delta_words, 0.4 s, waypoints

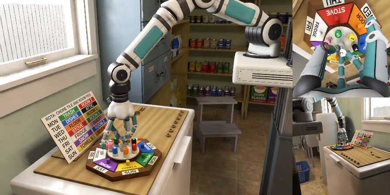R -97 461 889, 1 100 0, 92 -1 -38, 23, tips 0 -17 146, 89 -29 145, 12 17 146, -12 17 146, -89 -29 145. Base. Camera 568, 0 32 95, 100 1 0

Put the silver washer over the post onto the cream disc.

R down 17 close 15t500506497i500500500m496495497r504495497l500500500
